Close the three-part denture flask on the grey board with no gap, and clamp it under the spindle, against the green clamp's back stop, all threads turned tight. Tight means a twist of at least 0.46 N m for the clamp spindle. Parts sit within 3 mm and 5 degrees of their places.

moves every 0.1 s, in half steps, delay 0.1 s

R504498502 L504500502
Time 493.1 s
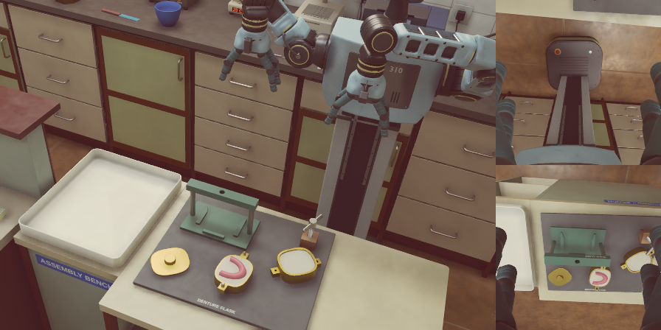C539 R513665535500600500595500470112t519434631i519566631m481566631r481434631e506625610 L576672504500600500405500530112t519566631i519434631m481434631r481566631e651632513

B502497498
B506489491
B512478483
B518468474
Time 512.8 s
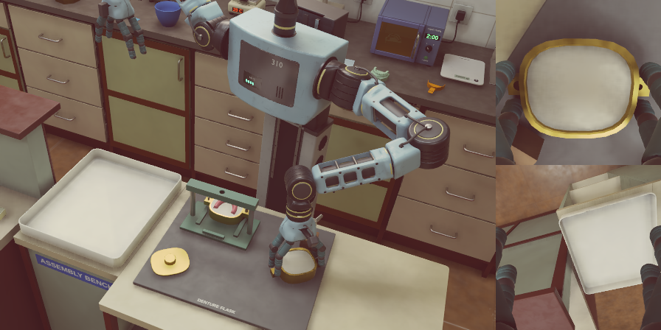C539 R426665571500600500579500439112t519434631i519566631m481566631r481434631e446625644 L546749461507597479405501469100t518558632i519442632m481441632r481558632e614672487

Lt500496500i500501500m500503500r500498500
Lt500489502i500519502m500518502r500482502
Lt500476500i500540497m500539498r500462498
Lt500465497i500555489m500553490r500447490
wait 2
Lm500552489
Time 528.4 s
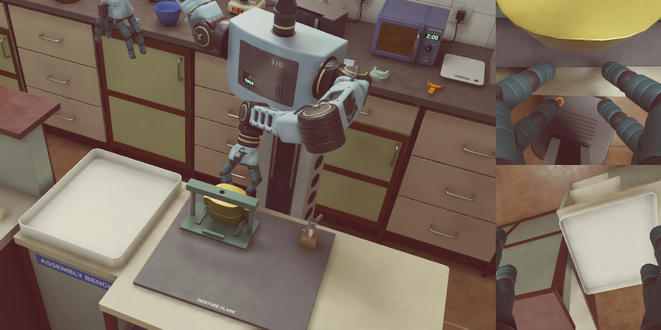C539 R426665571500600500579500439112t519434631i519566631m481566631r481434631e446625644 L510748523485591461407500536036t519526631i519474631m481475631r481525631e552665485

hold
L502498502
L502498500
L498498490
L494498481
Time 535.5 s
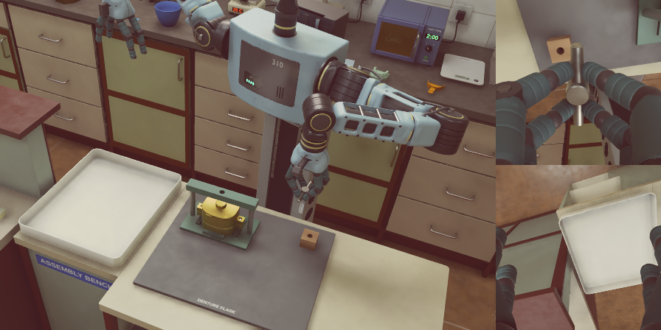C539 R427664571500600500579500439112t519434631i519566631m481566631r481434631e446625644 L546708485500600500411501545003t519509630i519489631m481490631r481510631e623668493

L378416530500404500500
L369444530500396500500
L361476531500390500500e363430482
L354504533500386502500e358442493
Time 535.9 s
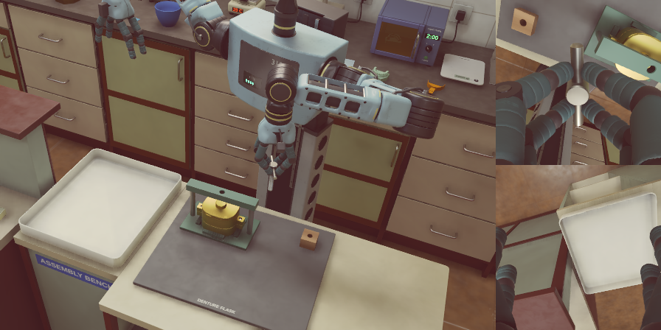C539 R427664571500600500579500439112t519434631i519566631m481566631r481434631e446625644 L525695489502600500401502489003t519509630i519489631m481490631r481510631e602653485

L358522532498388502500
L385538526498410502500
L420546519498436502500
L459536511500466502500
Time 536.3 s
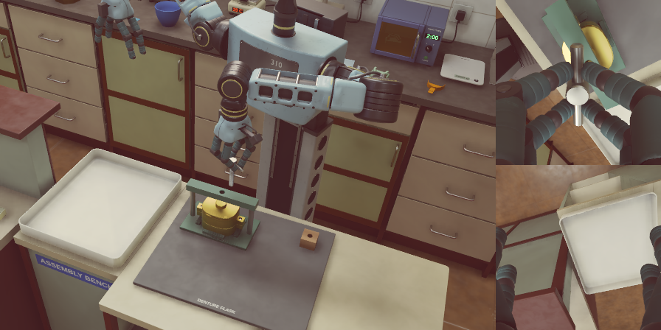C539 R426665571500600500579500439112t519434631i519566631m481566631r481434631e446625644 L502699494502600501425502434003t519509630i519489631m481490631r481510631e579644485

hold
hold
hold
L502500500498500502500
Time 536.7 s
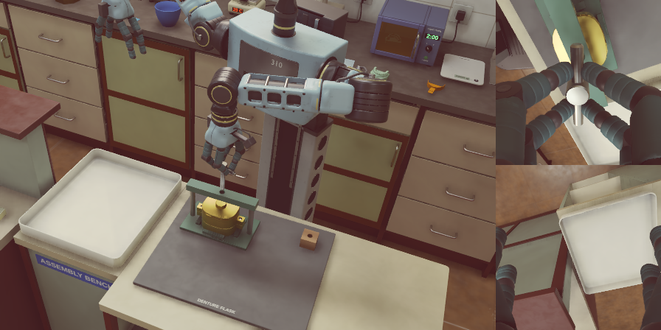C539 R426665571500600500579500439112t519434631i519566631m481566631r481434631e446625644 L498703495502600501432502427003t519509630i519489631m481490631r481510631e573645485

hold
hold
hold
L504502501
L504506501502500500500
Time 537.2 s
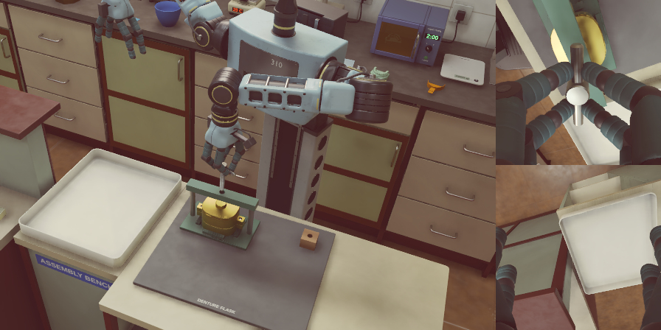C539 R426665571500600500579500439112t519434631i519566631m481566631r481434631e446625644 L498703495501600501432501427003t519509630i519489631m481490631r481510631e574645485

L504512499
L502512500
L502514500
L502512502
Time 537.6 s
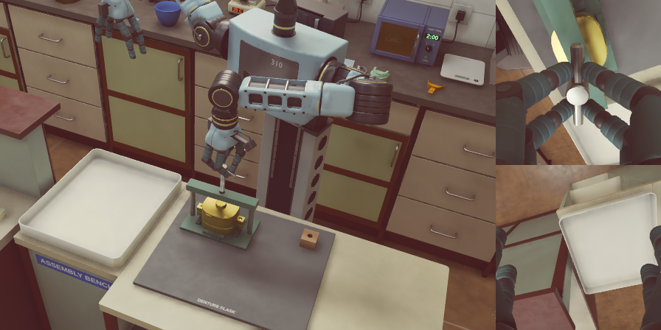C539 R426665571500600500579500439112t519434631i519566631m481566631r481434631e446625644 L498705494501600501432502427003t519509630i519489631m481490631r481510631e574646484

L502514502
L502512502
L502512502
L504512501
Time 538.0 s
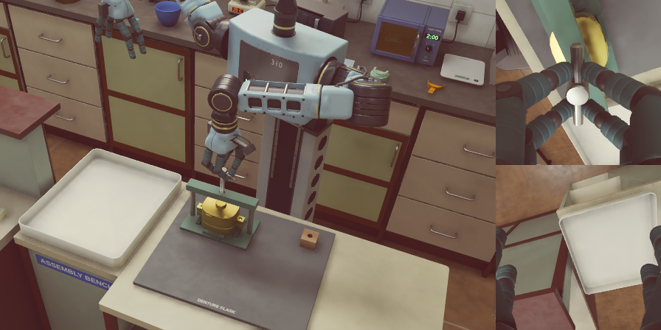C539 R426665571500600500579500439112t519434631i519566631m481566631r481434631e446625644 L498707494501600502432502427003t519509630i519489631m481490631r481510631e574647484

L504514501
L502514502t500486494i500523487
L502512502
L502512502
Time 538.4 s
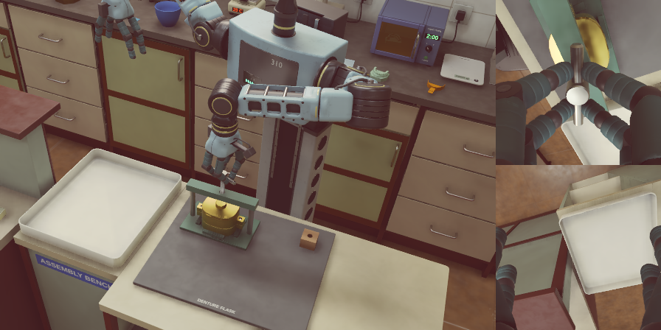C539 R426665571500600500579500439112t519434631i519566631m481566631r481434631e446625644 L499710494501600502432502427003t519509630i519489631m481490631r481510631e574647484

L502512502
L502512502
hold
hold
